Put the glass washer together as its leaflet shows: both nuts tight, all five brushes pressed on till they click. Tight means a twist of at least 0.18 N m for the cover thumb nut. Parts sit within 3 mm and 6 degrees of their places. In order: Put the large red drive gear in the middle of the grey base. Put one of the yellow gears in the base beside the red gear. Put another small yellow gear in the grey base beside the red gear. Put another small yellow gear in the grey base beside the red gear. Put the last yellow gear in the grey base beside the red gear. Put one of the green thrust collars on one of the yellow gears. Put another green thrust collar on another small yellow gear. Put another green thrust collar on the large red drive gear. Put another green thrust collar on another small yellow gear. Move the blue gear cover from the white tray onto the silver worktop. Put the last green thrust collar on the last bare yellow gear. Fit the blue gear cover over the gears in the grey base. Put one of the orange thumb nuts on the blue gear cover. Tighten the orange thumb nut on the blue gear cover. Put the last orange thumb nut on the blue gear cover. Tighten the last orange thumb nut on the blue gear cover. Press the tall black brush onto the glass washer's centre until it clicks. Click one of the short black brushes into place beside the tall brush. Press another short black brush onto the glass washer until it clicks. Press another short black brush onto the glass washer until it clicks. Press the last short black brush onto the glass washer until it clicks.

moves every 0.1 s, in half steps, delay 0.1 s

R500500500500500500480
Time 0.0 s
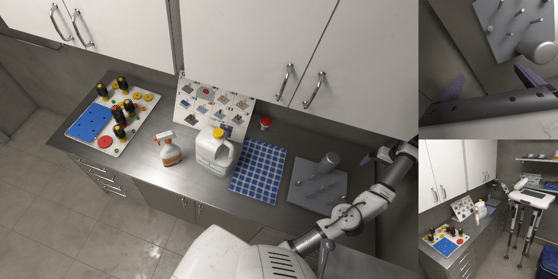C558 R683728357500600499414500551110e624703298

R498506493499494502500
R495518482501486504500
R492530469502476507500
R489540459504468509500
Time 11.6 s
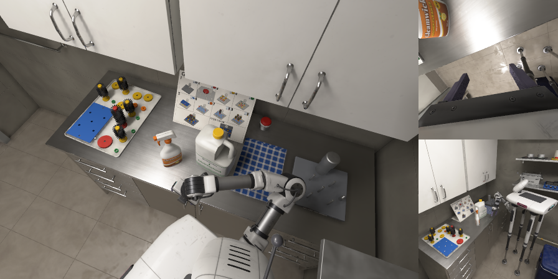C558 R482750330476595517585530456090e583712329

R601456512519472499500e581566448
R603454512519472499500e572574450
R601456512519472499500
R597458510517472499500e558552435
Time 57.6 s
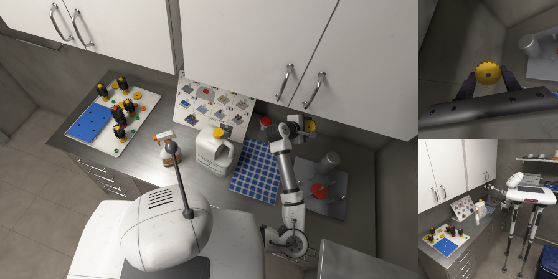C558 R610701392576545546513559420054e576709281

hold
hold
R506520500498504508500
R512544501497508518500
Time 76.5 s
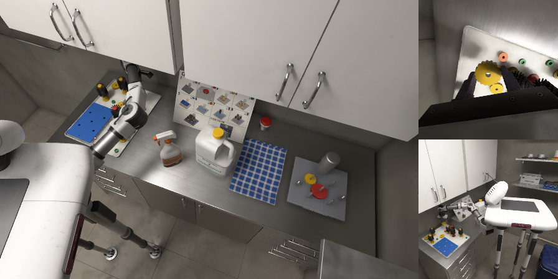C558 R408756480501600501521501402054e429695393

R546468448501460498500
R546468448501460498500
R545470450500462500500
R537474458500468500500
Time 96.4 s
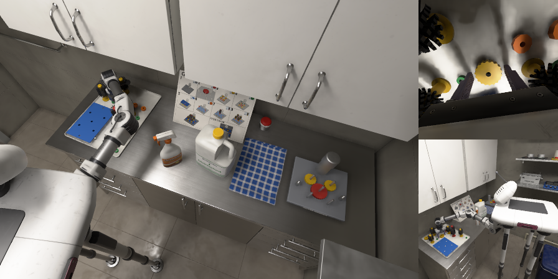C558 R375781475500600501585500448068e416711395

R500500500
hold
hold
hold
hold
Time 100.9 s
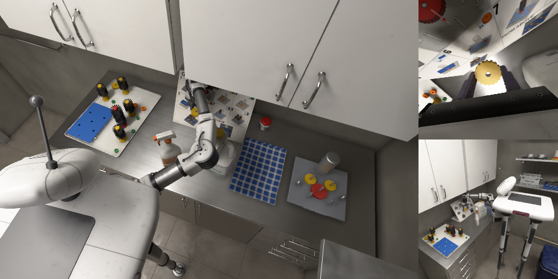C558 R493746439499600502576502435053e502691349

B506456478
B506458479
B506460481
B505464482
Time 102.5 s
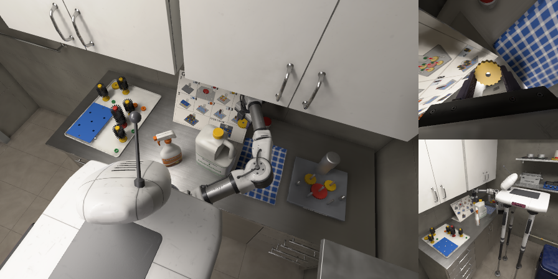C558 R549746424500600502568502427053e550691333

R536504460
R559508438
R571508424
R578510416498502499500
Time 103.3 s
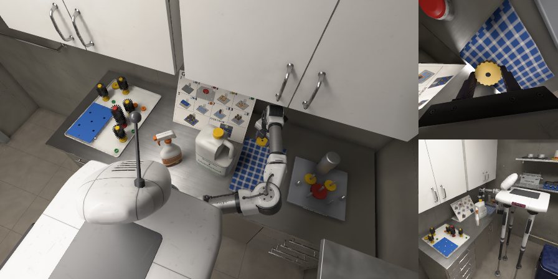C558 R573749398500600501567501426053e555692310

R580510414
R578510416498502499500
R578512416
R578512416
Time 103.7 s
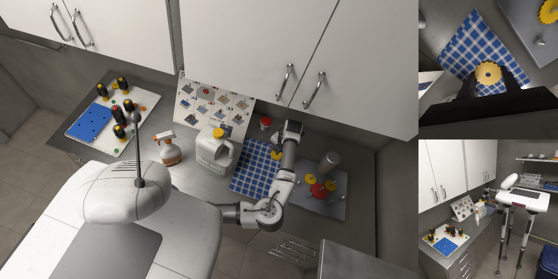C558 R589751382499600501567501426053e555694298

R578512414
R578510416
R579510416
R579510416499502498500
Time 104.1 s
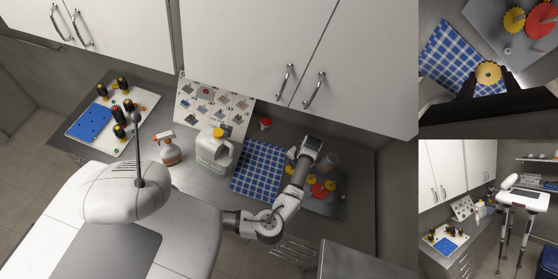C558 R605754365499600501567501426053e555697289

R578512416
R575510419
R567510425
R549512445
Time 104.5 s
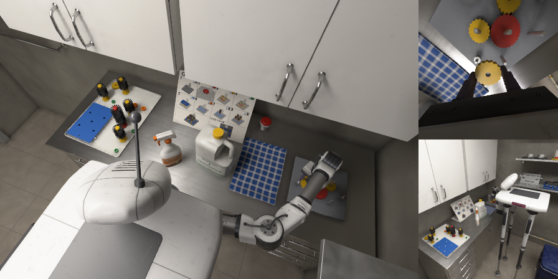C558 R620756348500600501566501425053e555700285

R530516467498500499500
R514510487
hold
hold
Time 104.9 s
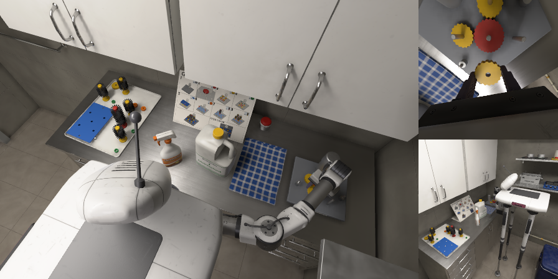C558 R626758342500600500566500425053e555702286

hold
R500500500
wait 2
R498510499
R498520501
R498530499
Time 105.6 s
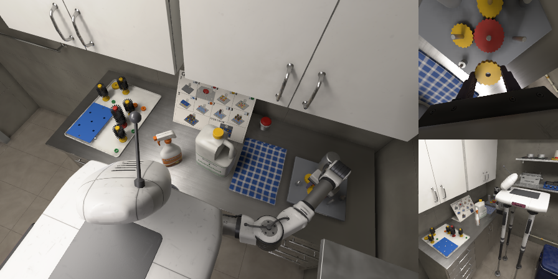C558 R626759342500600500566500425053e555702285

R500536500
R500552500
R500566500
R500564500
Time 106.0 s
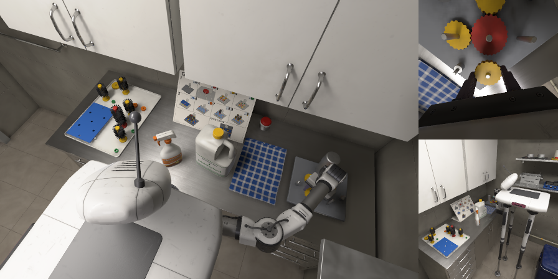C558 R626768342500600500566500425053e556706285

R500550500
R500526500
R498510499
hold
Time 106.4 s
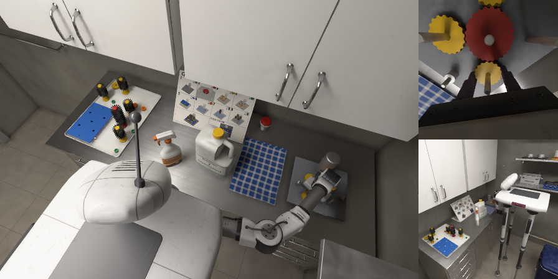C558 R626776342500600500566500425053e556711284

hold
hold
R500500500500500500512
hold
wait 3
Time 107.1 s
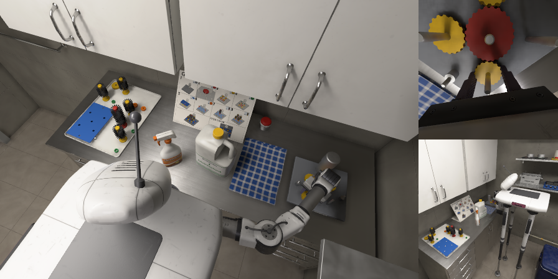C558 R626776342500600500566500425061e556711284

hold
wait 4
R500472500
R500444500
R499418504
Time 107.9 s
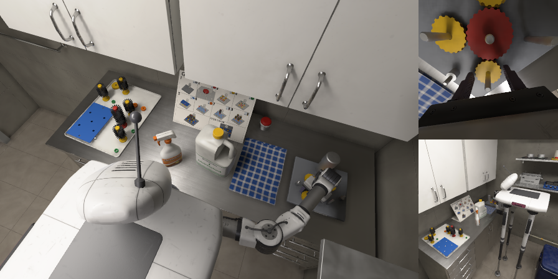C558 R626773342500600500566500425065e556710284

R493412510500498500503
R481416532500490500500
R464430554500480500500
R449456579500472500500
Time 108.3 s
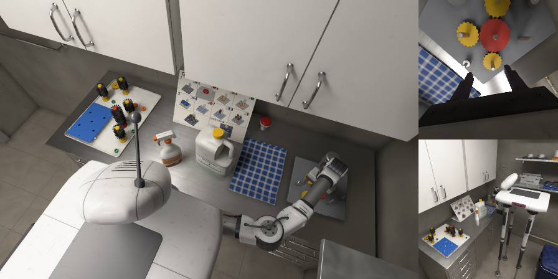C558 R623756346500600500569500428068e555702285

R441476592501470498500
R437488599502468499500
R437490599502466501500
R437490601502466501500
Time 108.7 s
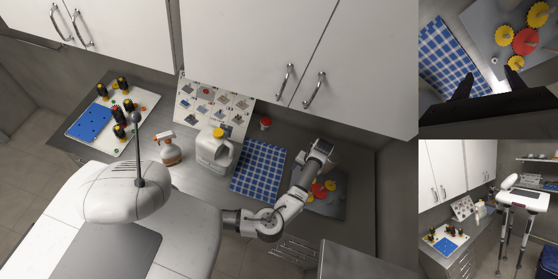C558 R611751364501600501583500444068e555698291

R437490601500466500500
R435490600501466498500
R435490598501466498500
R437490599502468499500
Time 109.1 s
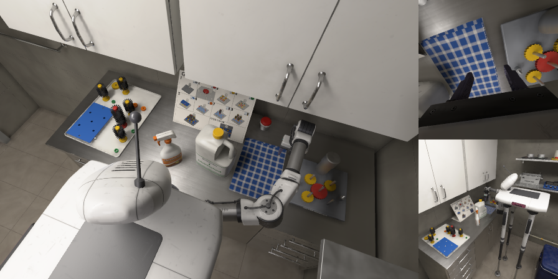C558 R600750382501600501593499463068e556697301

R437490599502468501500
R437492599502466501500
R439492593501468498500
R450494575501474498500
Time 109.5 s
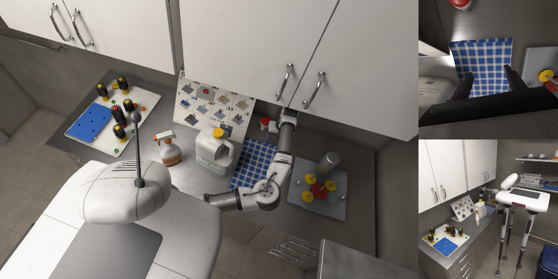C558 R587748402501600502599499486068e556696315

R464494554500482500500
R484498529502490501500
hold
R500500500
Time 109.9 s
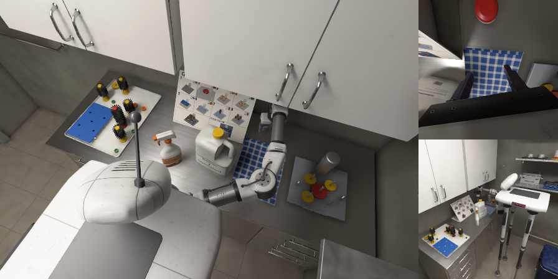C558 R579747414501600503600499500068e554696325

hold
hold
B500501500
B500503500
B500505500
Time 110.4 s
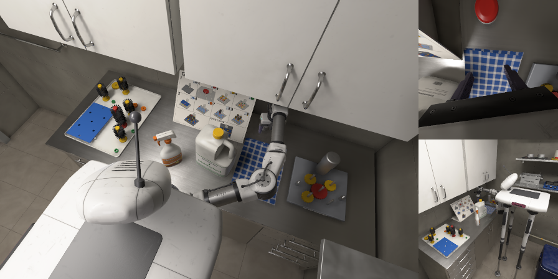C558 R579747414501600503600499500068e554696325

B500508500
B500511500
B500514500
B500517500
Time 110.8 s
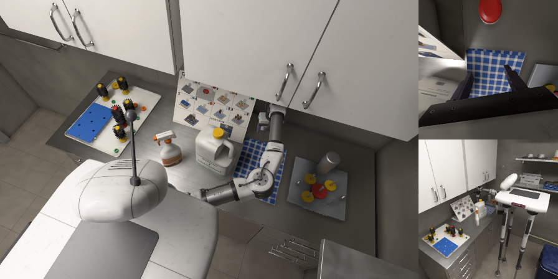C558 R576747415501600503600499500068e551696326

B500519500
B500522500
B500525500
B499527500
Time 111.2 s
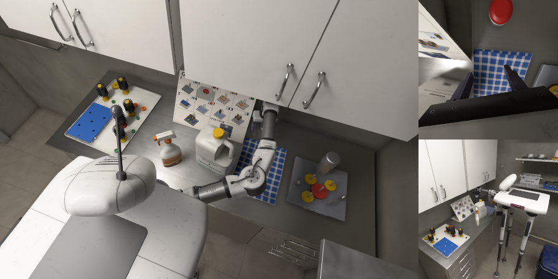C558 R569747417501600503600499500068e544696328

B499529500
B500531500
B500534500
B500536500
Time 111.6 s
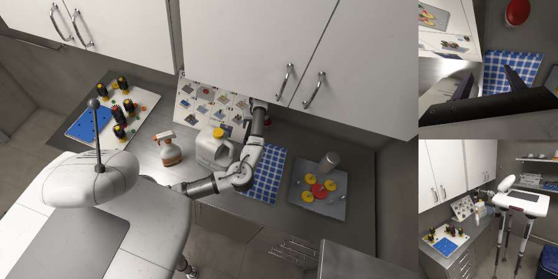C558 R558746421501600503600499500068e533696332

B500538500
B500540500
B499541500
B499543500
